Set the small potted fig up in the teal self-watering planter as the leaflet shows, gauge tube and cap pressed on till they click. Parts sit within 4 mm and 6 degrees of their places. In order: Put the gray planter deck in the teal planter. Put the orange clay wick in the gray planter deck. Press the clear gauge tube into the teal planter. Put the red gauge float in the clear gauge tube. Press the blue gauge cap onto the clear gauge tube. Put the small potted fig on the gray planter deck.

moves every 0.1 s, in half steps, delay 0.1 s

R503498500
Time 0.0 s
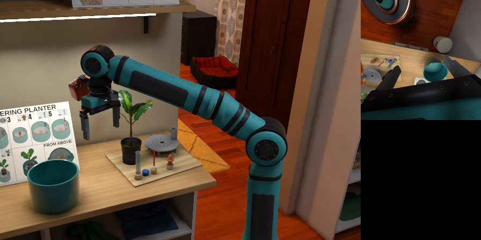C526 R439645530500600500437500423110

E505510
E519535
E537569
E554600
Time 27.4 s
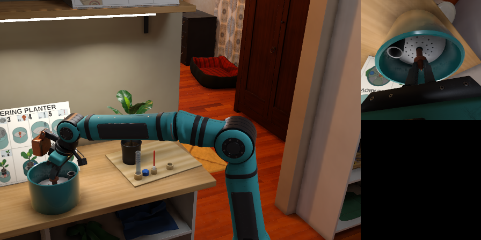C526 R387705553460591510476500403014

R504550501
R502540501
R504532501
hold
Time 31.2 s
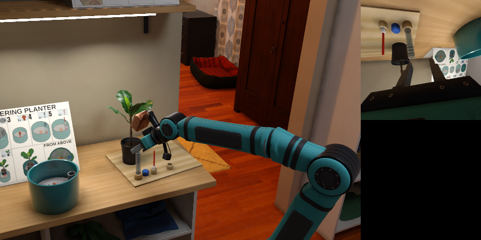C526 R461692588439567543442499418042

R502526526
hold
R499504506
hold
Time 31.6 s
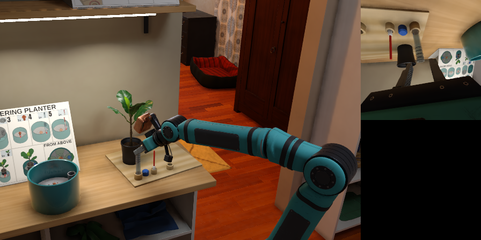C526 R462696593441567544440500420042

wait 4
R500498497
hold
hold
R500498497
hold
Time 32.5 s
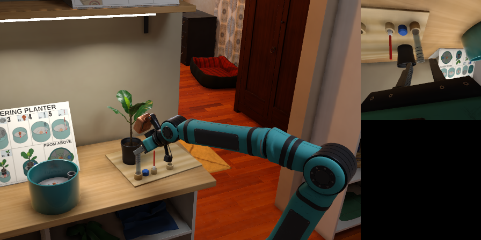C526 R462697593441567545440500420042

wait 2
R494518505500502500493
R484538512
R481550515500500500493
R483548513
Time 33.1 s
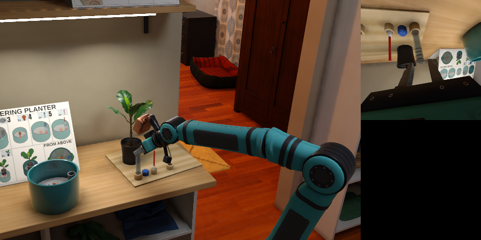C526 R461699593441567545439500421035

R490530507500500500493
hold
R498504501500500500493
hold
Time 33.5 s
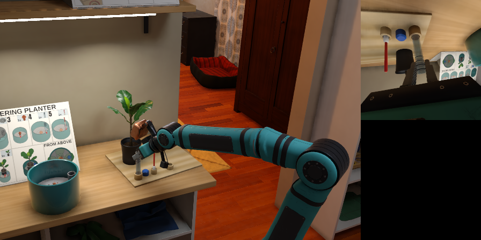C526 R459705595441567545439500420021

hold
hold
R502476499500500500490
R500450497500500500490
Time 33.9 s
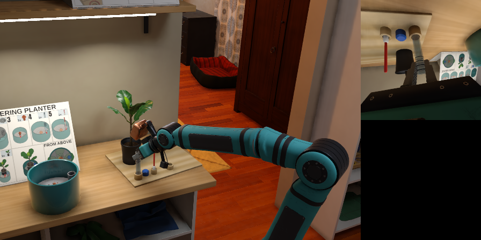C526 R459705595441567545439500420020

R495418494500498500490
R486398485500496500500
R463394465500490500500
R440394443501486502500
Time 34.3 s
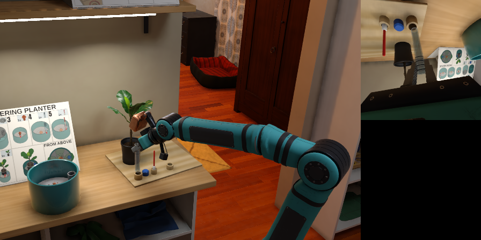C526 R457694594441567544440500420019

R421400426501480502500
R411404416500478503500
R403410413498476501500
R396416414498474501500
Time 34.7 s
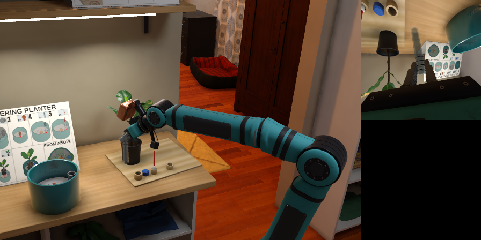C526 R446678584437567539448500415019

R384428417498476501500
R374442423498476501500
R365460431501478502500
R358476438501480502500
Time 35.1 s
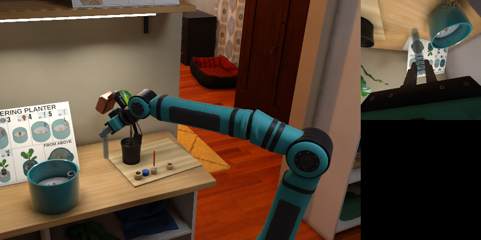C526 R428668572433568530459500409019

R358492444501480502500
R363506449499482503500
R396528462
R432546475499492503500
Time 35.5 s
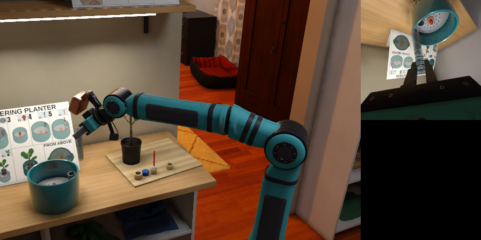C526 R406667563430567524468500405019

R467556488
R488552495
R497536499500498500500
hold
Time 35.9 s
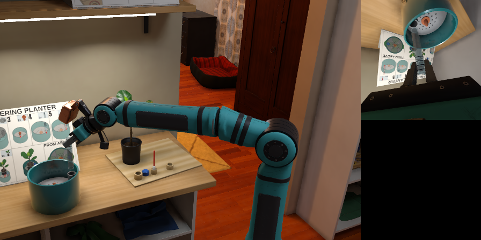C526 R400675561429567522471500404019

R502508499
hold
hold
hold
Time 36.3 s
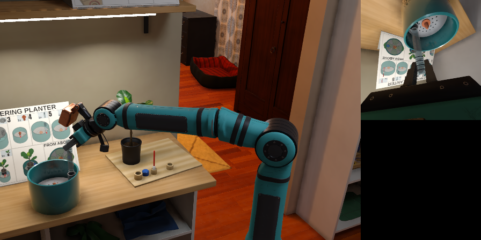C526 R400677561429567521471500404019

hold
R502496499
hold
R502494501
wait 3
R504512499
R504526499
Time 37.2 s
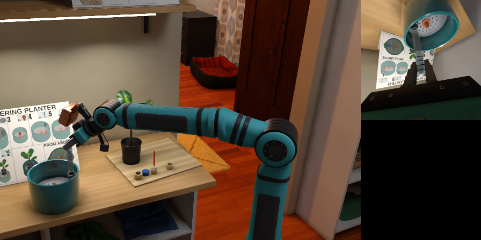C526 R400677561429567521471500404019

R504542499
R504552499
R504560499
R502560499
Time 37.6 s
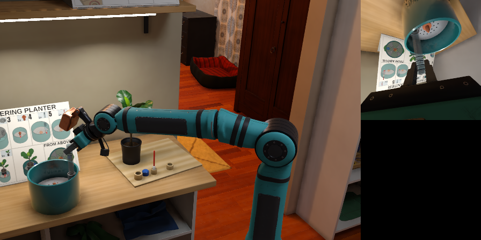C526 R400682561429567521471500404019

R502552499
R502540501
R504528501
R504522501
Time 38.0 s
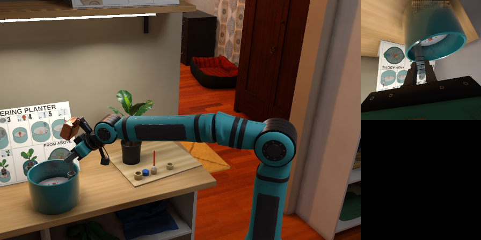C526 R400691561429567521471500404019

R504520499
R502518499
R502514499
R500512500
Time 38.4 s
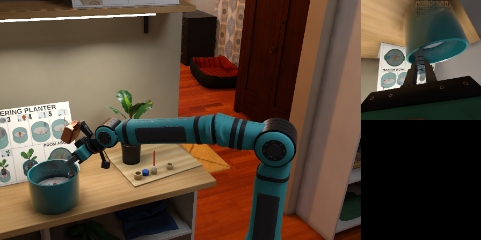C526 R400693561429567522471500404019

R498506501
R498498499
R499496498
hold
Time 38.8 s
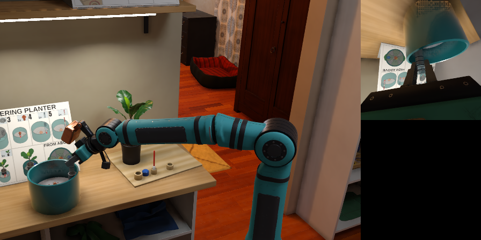C526 R400694561429567521471500404019

R502496499
hold
hold
R502496499500500500516
hold
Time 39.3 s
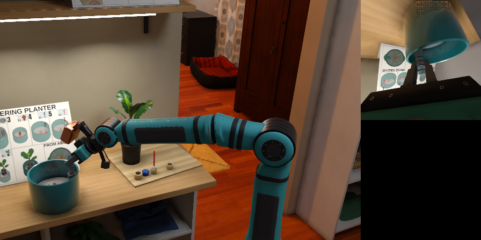C526 R400694561429567521471500404019

hold
hold
R510488497
R523468493
R543446491
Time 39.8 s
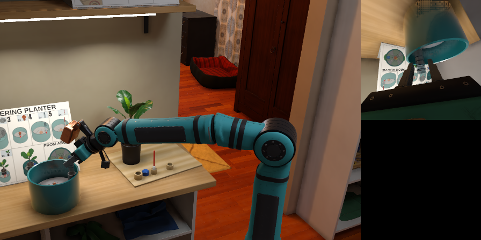C526 R400693561429567521471500404035

R565430493500502500500
R588436507500506500500
R611460529500512500500
R626486549500518500500
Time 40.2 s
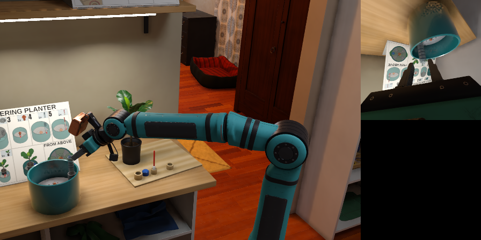C526 R410684561429567523470500405035

R636504561500520500500
R639514568500522500500
R641516570500522500500
R640518570500524500500
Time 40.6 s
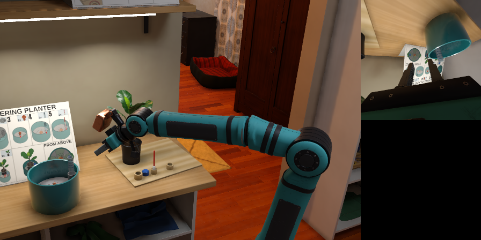C526 R430684570432567529460500408035

R641518570499526498500
R641520569501528497500
R641520570501528497500
R642520570502530499500
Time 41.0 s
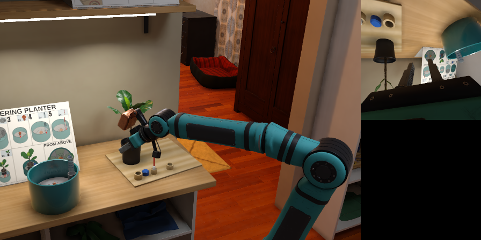C526 R451687581436567538449499414035

R642518572502530499500
R634524573502530499500
R617534578500528497500
R583542572500524497500
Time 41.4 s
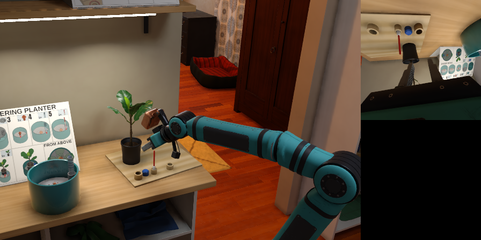C526 R472691592442567547436499423035

R544544560
R514536545501510499500
hold
R498510513
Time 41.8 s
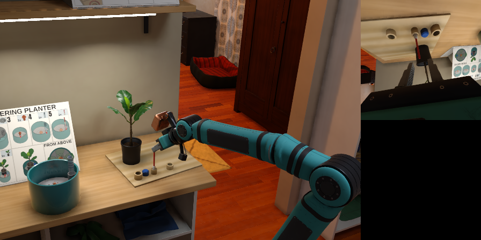C526 R479697601447568551430500428035

hold
R501500499
hold
hold
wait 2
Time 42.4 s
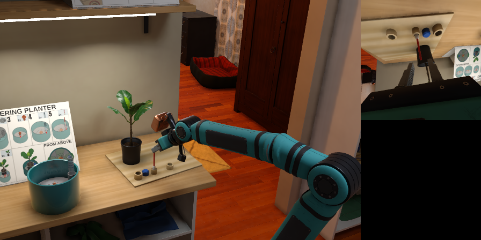C526 R479698602448567552429500429035

R501498499
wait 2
R491512508500500500493
R482522516
R476530521500500500493
R480526520
R487518513500500500493
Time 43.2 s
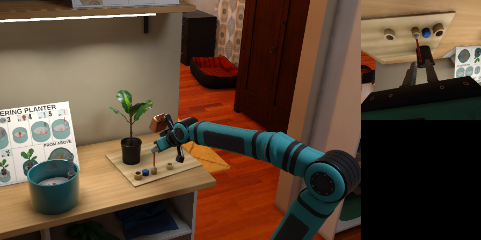C526 R477701603448567552429500429023

hold
R499502501500500500493
hold
R500498500500500500497
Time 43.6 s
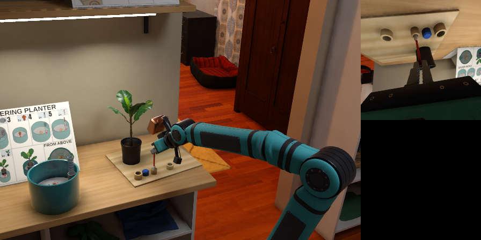C526 R475703605448568552429500429008

hold
R501494499
R501476499
R501452499
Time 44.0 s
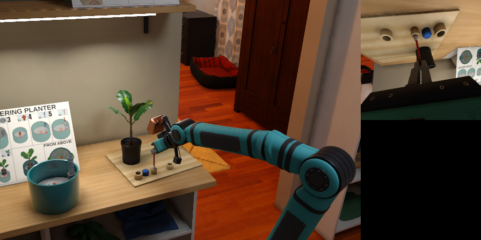C526 R475703605448568552429500429005

R496424493500498500490
R486406486500496500500
R462398467500490500500
R440400450500484500500
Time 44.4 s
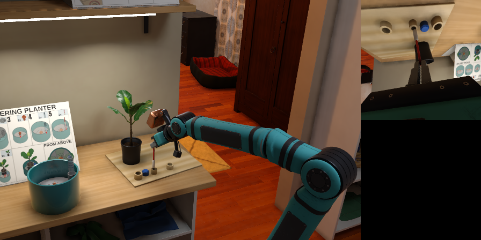C526 R474695605448568552430500429005

R419404433499480501500
R411408424500476503500
R406412420500476503500
R403414420500474503500
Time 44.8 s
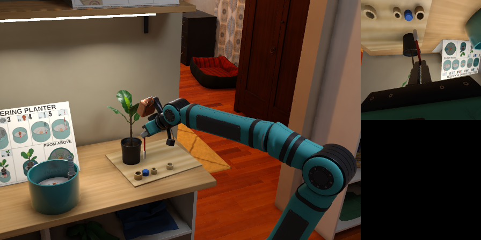C526 R464680596443568547436500423005

R399418421498474501500
R394422421498474501500
R388432423500476500500
R382440425500476500500
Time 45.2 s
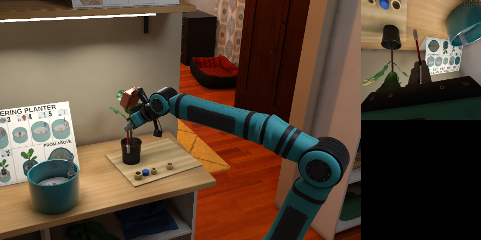C526 R448667585438568539447500415005

R377450428501478502500
R371458431499478503500
R368468434499478503500
R366474437498480501500
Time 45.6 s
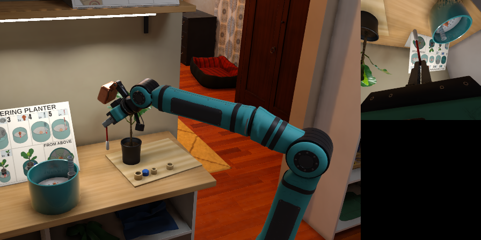C526 R430659574434568532457501410005

R369480440498480501500
R376484445498482501500
R403498458501486502500
R434510470501490502500
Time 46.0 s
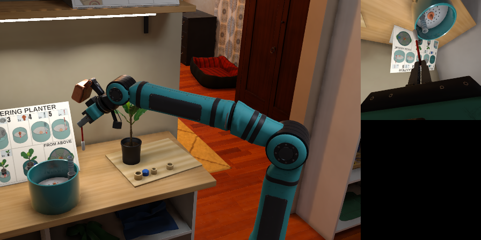C526 R410656564431568524467500406005

R465514482
hold
hold
hold
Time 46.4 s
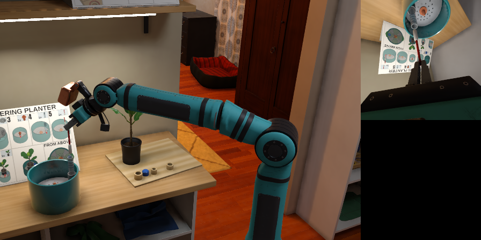C526 R401657561430568522471500404005

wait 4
R502496501
hold
hold
R504514501
R504532501
